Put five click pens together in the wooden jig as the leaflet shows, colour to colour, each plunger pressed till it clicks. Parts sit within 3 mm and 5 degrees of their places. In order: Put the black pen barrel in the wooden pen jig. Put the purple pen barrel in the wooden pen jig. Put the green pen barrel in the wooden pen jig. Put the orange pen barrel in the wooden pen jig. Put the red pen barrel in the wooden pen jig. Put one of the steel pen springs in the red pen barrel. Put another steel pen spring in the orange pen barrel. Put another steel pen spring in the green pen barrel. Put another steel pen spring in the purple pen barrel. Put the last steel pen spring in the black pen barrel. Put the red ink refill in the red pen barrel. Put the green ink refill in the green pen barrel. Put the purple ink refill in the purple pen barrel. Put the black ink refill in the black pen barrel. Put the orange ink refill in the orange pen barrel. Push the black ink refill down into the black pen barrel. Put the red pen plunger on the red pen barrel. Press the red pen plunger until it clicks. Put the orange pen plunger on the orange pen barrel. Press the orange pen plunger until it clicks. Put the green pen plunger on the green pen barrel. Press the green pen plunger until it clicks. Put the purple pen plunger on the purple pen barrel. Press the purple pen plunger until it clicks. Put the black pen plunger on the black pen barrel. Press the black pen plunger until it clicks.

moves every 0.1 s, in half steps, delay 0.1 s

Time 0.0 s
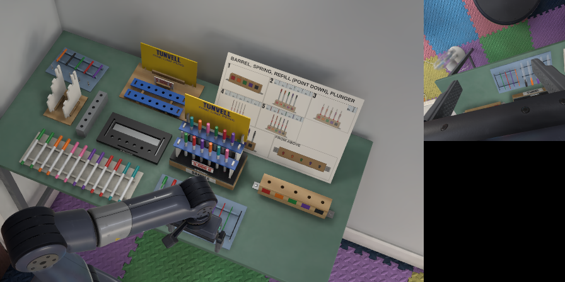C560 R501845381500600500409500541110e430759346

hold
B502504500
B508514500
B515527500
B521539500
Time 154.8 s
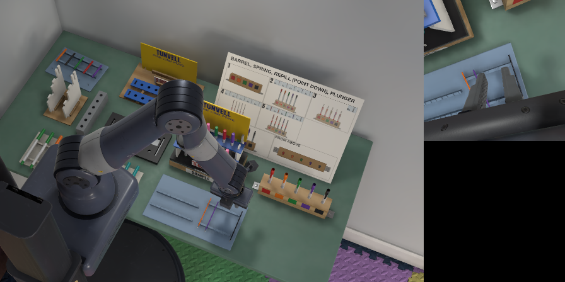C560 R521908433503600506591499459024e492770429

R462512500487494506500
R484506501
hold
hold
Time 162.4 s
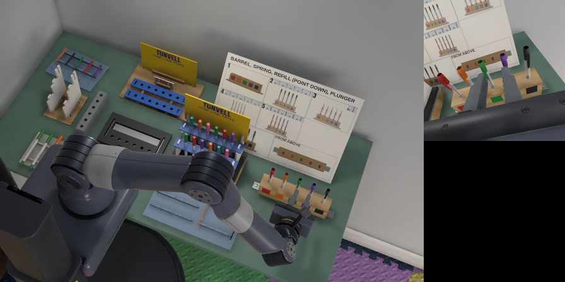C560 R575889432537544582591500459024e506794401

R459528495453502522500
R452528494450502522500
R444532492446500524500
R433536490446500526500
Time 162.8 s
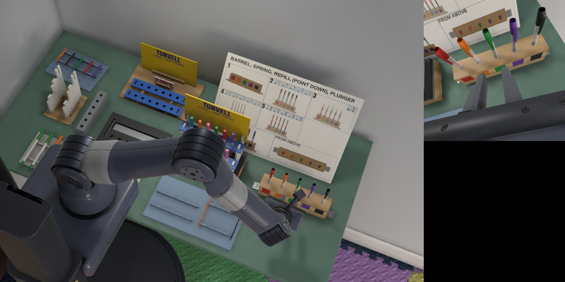C560 R566896430528575559590500457024e501782409

R423540489444500527500
R412544491445498525500
R399550489445494525500
R403546492451494523500
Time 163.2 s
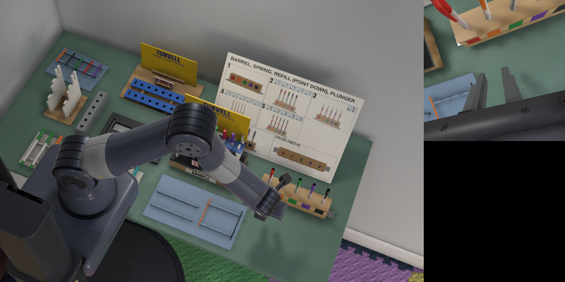C560 R548905428511597523591500458024e498777421

R426534494464494518500
R453522496477496509500
hold
R493502500497500502500
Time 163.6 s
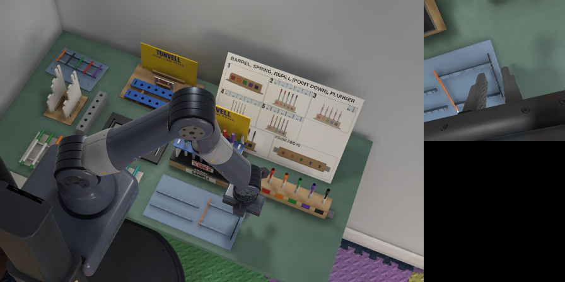C560 R534912426501600500592499462024e498777426

hold
hold
hold
R505508511500500500489
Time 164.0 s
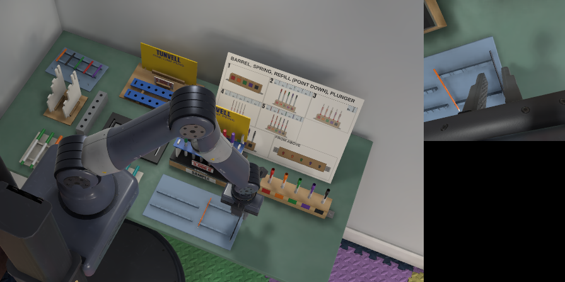C560 R534912426500600500592500462024e498777427

R509518523
R512528530
R513534532
R508532524
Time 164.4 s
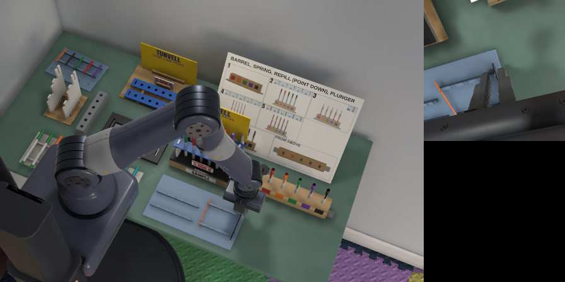C560 R537918432500600499592500462013e502782431

R504524510
R498514501
hold
R500500500
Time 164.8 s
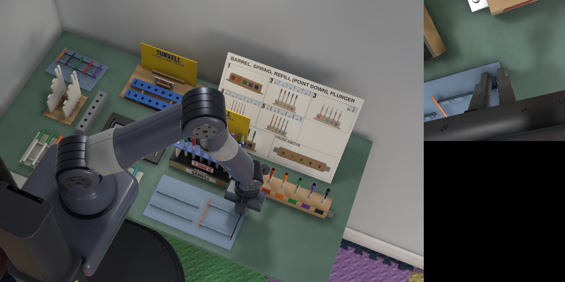C560 R537921433500600500592500462013e504785432

R500500500
hold
hold
R500500500500500500486
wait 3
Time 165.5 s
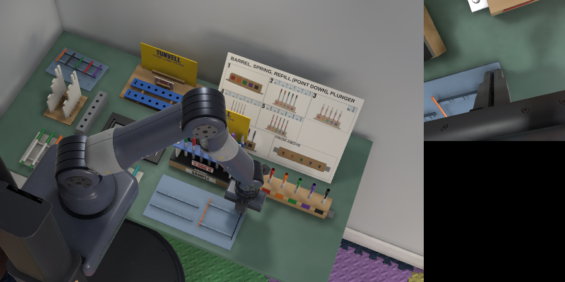C560 R537921433500600500592500462002e504785432

hold
hold
R497482499
R500464500502502499500
R511444498511504495500
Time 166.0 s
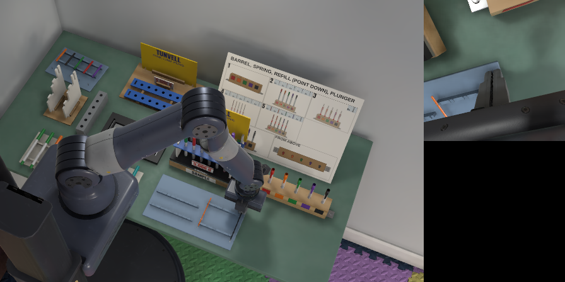C560 R537919433500600500592500462001e503783431

R524430497523506491500
R540420496535510485500
R553416495546512479500
R567416494551508476500
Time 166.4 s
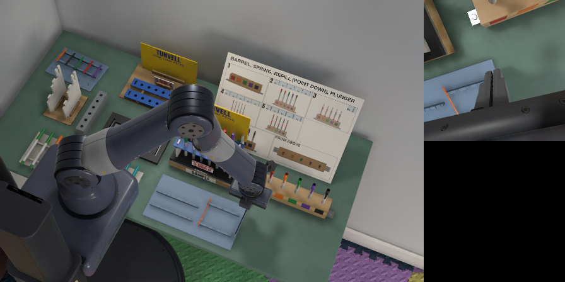C560 R544904433509598520590500456001e495773422

R574422494550504474500
R578426494550502474500
R578428494551500473500
R576434493548496475500
